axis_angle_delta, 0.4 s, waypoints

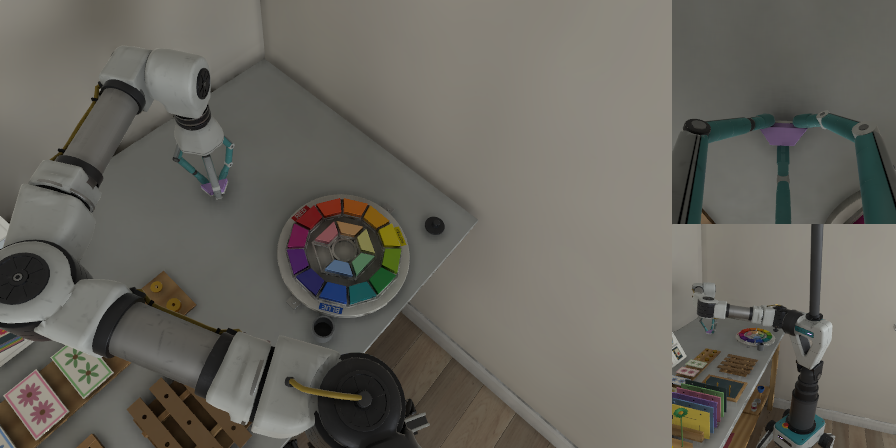R 192 -723 35, 0 0 -100, -90 43 0, 29, tips 0 -19 199, 15 10 199, -23 12 201. Base. Camera 152 -188 818, -20 -42 -88, -95 30 7

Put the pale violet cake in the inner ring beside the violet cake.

position: -5.6 6.9 3.8; rotation: -0.01 0.00 1.00 30.1; gripper: 1.4; thumb: 0.0 0.3 0.0; index: -0.5 0.0 -0.1; middle: 0.9 -0.5 -0.2
base: 0.0 0.0 0.0
